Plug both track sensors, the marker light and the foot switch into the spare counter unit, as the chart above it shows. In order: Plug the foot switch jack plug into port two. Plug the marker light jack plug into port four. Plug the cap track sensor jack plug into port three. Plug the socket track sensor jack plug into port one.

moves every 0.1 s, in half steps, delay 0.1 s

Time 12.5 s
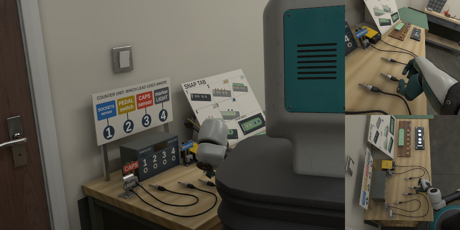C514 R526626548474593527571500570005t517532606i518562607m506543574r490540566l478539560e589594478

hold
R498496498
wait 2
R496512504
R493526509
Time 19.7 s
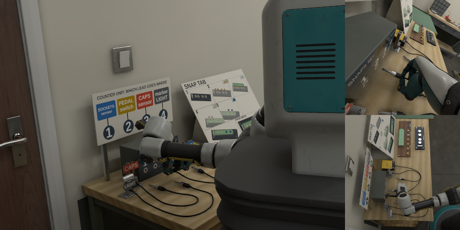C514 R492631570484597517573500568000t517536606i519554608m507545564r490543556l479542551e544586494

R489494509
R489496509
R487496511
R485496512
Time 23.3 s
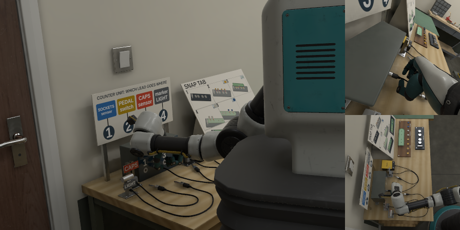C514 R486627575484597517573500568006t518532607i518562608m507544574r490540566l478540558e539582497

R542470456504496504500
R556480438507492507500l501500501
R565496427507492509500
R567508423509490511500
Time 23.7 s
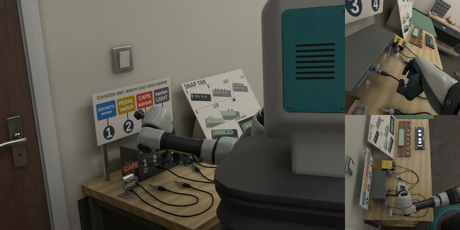C514 R495622565480596520570500571005t518533606i518562608m507544574r490540566l479539559e554591489

R565514427509490509500
R560520434507492509500
R545518449505494508500
R531516465
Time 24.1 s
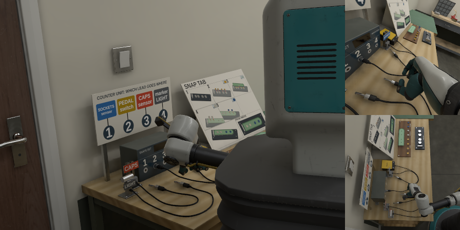C514 R508626551472593524566500575005t518533606i518562608m507544574r490540566l479539560e572596477

R518510478
R509506487
R503502492
hold
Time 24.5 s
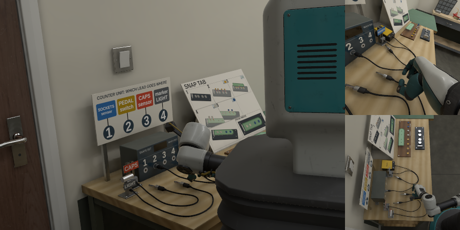C514 R511628547471593524565500576005t518533606i518562608m507544574r490540566l479539560e575596473

hold
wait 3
R498498500
hold
hold
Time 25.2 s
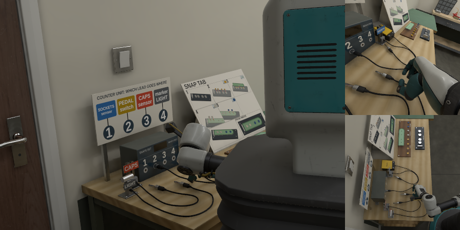C514 R511628547471593524565500576005t518533606i518562608m507544574r490540566l479539560e575596474

hold
R492498503
R487498507
R485496510
R487496507
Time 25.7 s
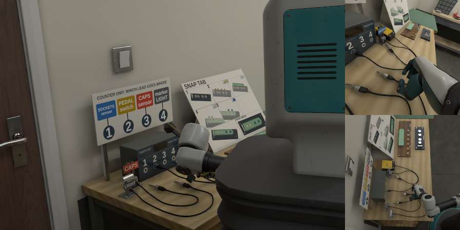C514 R509628548471593524565500576005t518533606i518562608m507544574r490540566l479539560e573596475

R490496505
R494498503
hold
hold
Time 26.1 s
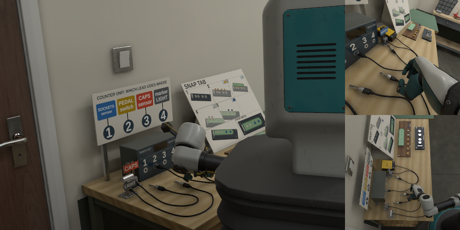C514 R508628549471593524565500576005t518533606i518562608m507544574r490540566l479539560e572596476

hold
R494506503
R489518507502502498500
R487530507
R487536507
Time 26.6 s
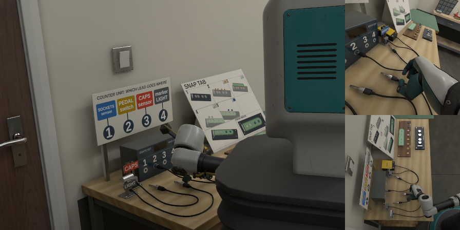C514 R506631551472593525566499575005t518533606i518562608m507544574r490540566l479539560e570596476

R492532503
R496520500
R500510498
R500506498
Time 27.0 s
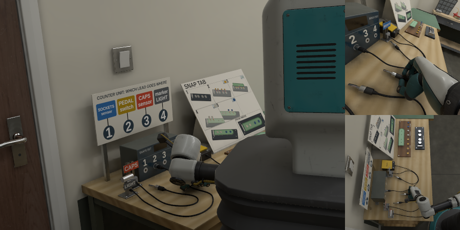C514 R505637552473593525566499575005t518533606i518562608m507544574r490540566l479539560e569596476

hold
Rt500499500
hold
hold
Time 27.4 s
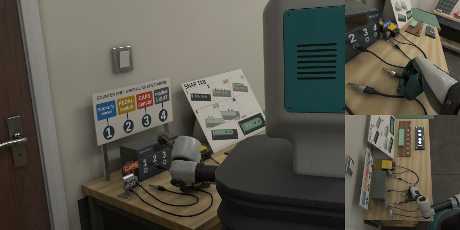C514 R505638552472593525566499575005t518533606i518562608m507544574r490540566l479539560e569596476

hold
hold
Rt499499501
hold
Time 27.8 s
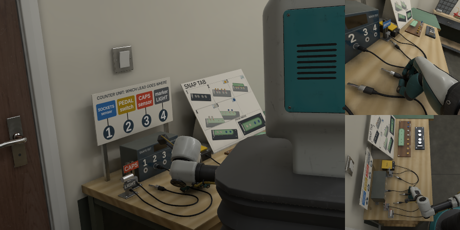C514 R505638552472593525566499575005t518533606i518562608m507544574r490540566l479539560e569596476

hold
hold
hold
hold
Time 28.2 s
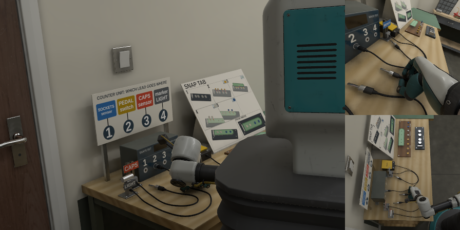C514 R505638552472593525566499575005t518533606i518562608m507544574r490540566l479539560e569596476

hold
R498496500500502500500
R496492500t499498501
R494496501
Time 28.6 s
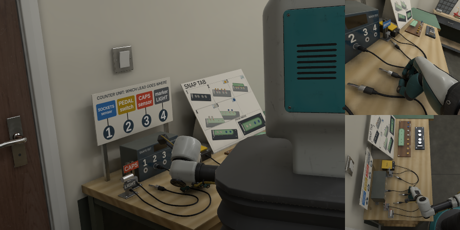C514 R505638552472593525566500575005t517532606i518562608m507544574r490540566l479539560e568596477

R496502500t500500501
Rt500501500
R500502498t501501500
hold
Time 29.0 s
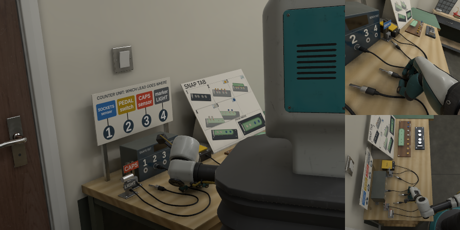C514 R504638552472593525566500575006t517532607i518562608m507544574r490540566l479539560e568596477

hold
hold
hold
Rt500504500i501495500
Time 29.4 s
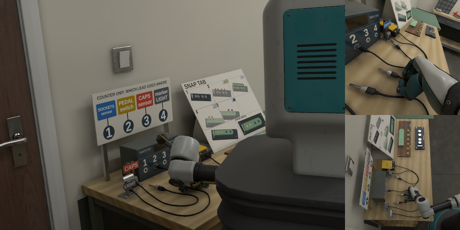C514 R504638552472593525566500575005t518532606i518562608m507544574r490540566l479539560e568596477

hold
Ri501495500
Rt499502500i500495500
Ri500495500
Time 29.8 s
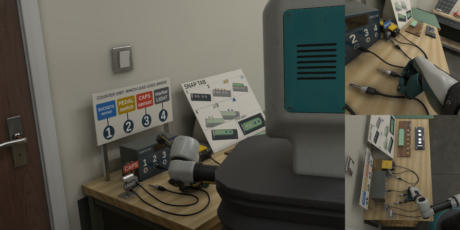C514 R504638552472593525566499575000t518536606i519556608m507544574r490540566l479539560e568596477

Rt499502500i500495500
Rt500497500i501495499
R500500498i501495499
Ri501495498
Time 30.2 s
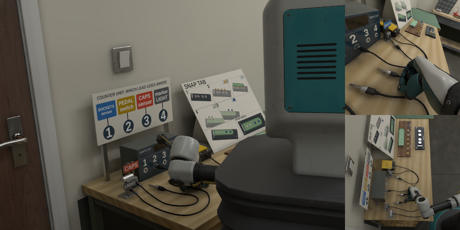C514 R504638552472593525566499575000t518535606i519552608m507544574r490540566l479539560e568596477

Rt500504499i501498498r500500499l500500499
Rt500509497i501495496m500500497r500500497l500500497
Rt500512496i501493495
R500496498i501492495m500500497r500500497l501500497
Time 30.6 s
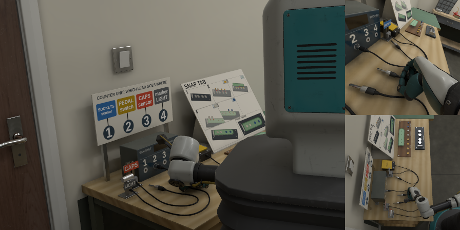C514 R504638552472593525566499575000t519536606i520550607m507544572r490540564l479539558e568596477

R500488500m500500497r500500497l501500498
R498476500i501491494m500500497l500500498
R496462504t500507497i501493496m500500497r500500497l500500498
R497452510t500504498i501495497m500500497l500500498
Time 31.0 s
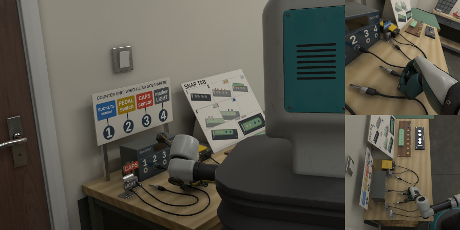C514 R504636552472593525566499575000t518537606i520551608m507544569r491540561l479539555e567596477

R503440530500504498500m500500497r499500497l500501498
R515436553498506496500m500500497r499501498l500501498
R530454575495508494500t500505498
R541482590495510494500m500501498l500501499
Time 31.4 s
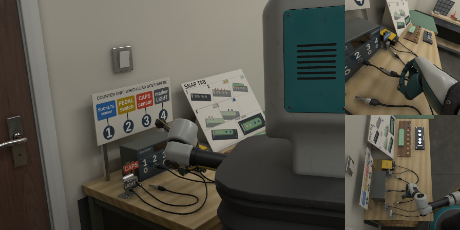C514 R506624560474593525568499573000t518537606i520551608m507544565r490540558l479540552e568593489

R542504598495510494500r500502499
R534516593498508496500
R509526565498506498500t500506497i501494496
R490530537t500507497i501493496r500501499
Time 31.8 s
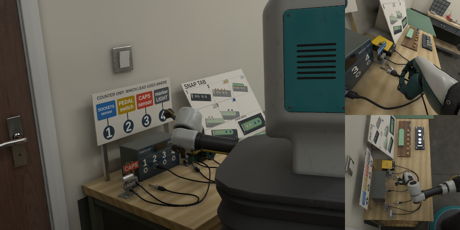C514 R514626580479595523573499569000t518537607i520551608m507545563r490542557l478541552e569588503

R480522518t500508496i500492495
R483510510t499509495l500501499
R490502505t499508496
R494498505t499505498i499495497m500500499
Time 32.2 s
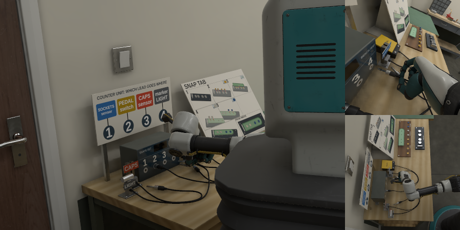C514 R511631584479595523573499568000t519537607i521550608m507545563r490543556l478542551e564587503

hold
Rm499500500
Rm500500501l501499501
hold
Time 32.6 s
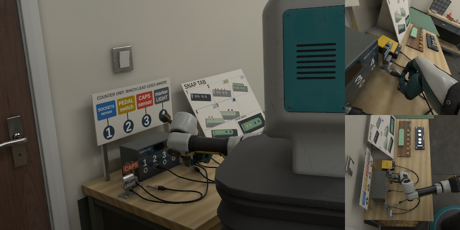C514 R510631585479595523573499568000t518537607i519550608m506545563r490543556l478542551e563587503

hold
hold
hold
R502496496
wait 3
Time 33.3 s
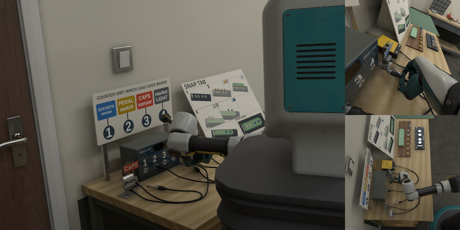C514 R510631584479595523573499568000t518537607i519550608m507545563r490543556l478541552e563587503

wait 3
R497496490502498500500
R494496481502498502500
R488498465502496504500
R483500455505494506500
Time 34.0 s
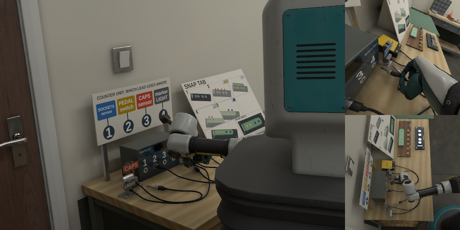C514 R509631582478595524573499569000t518537607i519550608m507545563r490543556l478541552e564588502

R481510448507492505500
R481520450507492505500
R489524467504494504500
R497524486502496504500
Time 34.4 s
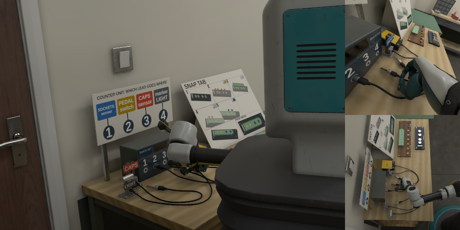C514 R505634572473593526569499573000t518537607i519550608m507545563r490543556l478541552e565592493

R500518498500498502500
R500510498
hold
R500498498
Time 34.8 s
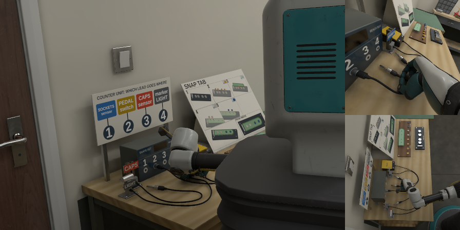C514 R505637572472592526568500573000t518537607i519550608m507545563r490543556l478541552e565592492

hold
hold
hold
Rt500503498i500499498m500499503r500499502l500500501
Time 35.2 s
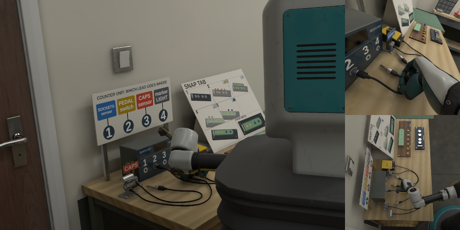C514 R505637572472592526568500573000t518537607i519550608m507545563r490543556l478541552e565592492

Rt499499499i499506499m500500506r500499504l500499503
Rt500496500i499510500m500497507r500499506l501498507
Rt500495500i499510500m499499507r500499504l501498506
Rt500495500i499506500m499500505l500500503
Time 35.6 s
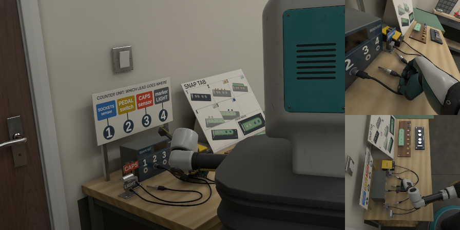C514 R505638572472593526568500573002t518534606i518560608m507542571r490541562l479539558e565592492

Rm500500502r500500502l500500502
Rt500499500m500501502r500500502
hold
R496496500500504500500t500501500r500500502
